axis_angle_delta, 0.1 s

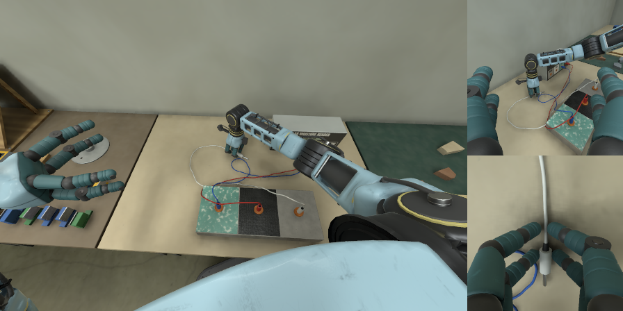R 568 -193 16, 4 4 -100, 63 -78 0, 6, tips 19 -12 131, 19 10 131, -19 16 131, -19 -15 131. L 373 141 401, 30 -94 -15, -95 -30 -4, 112, tips 19 66 131, 19 -66 131, -19 -66 131, -19 66 131. Base. Camera 122 -24 650, 55 -20 -81, -34 -94 0

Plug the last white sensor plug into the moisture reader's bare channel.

right position: 0.0 0.0 -0.1; gripper: 0.1; thumb: 0.0 0.4 0.0; index: 0.0 -0.5 0.0; middle: 0.0 0.0 0.0; ring: 0.0 -0.1 0.0
left position: 0.0 0.0 0.0; rotation: 1.00 -0.08 0.01 0.1
base: 0.0 0.0 0.0
